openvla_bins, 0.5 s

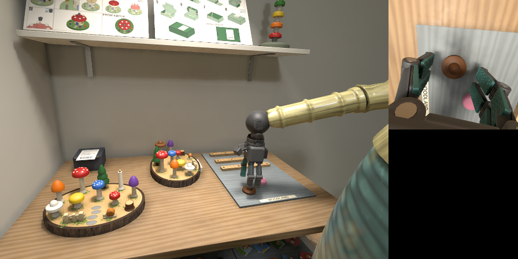R 221 195 803, -5 96 29, -4 -29 96, 74. Base. Camera 480, 4 -96 -29

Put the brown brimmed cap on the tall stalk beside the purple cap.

132 133 130 128 128 128 168 128 128 128
